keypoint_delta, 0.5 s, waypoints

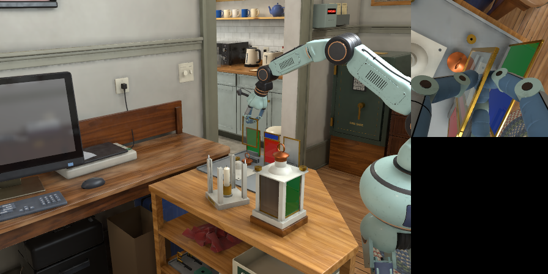R 191 474 1752, -27 90 33, 76 -1 65, 0, tips 0 -9 144, 6 4 144, -3 4 145. Base. Camera 693, -1 30 95, 100 3 0

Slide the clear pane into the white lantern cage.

R448446394461500474554500534t500535470i460477450m539476446 B500500500
